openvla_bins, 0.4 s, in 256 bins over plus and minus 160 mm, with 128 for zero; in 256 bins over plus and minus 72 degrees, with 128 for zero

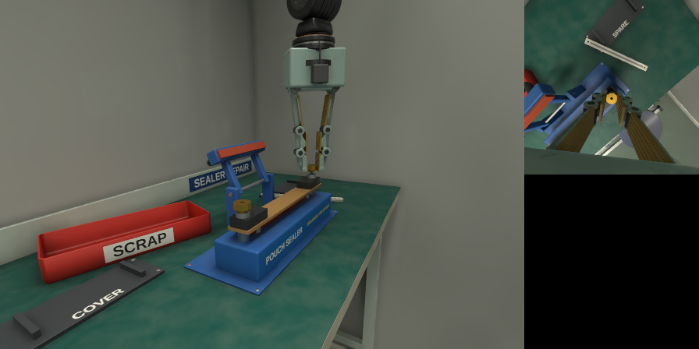R 116 -32 660, 3 97 23, 100 -5 9, 24. Camera 257, -3 -97 -23

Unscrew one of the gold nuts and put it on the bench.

154 110 131 128 133 129 0
